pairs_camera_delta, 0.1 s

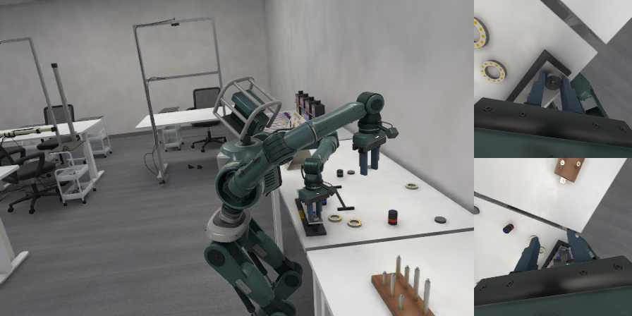R 417 33 1073, 12 94 33, -78 29 -55, 49. L 303 226 1323, 10 94 32, -90 23 -38, 27. Base. Camera 747, -11 -94 -32

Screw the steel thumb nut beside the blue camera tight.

R: position x=+0 y=+0 z=+0 | L: position x=+0 y=+0 z=+0 rotation rx=+2.2 ry=+23.1 rz=+7.9 grip=-5
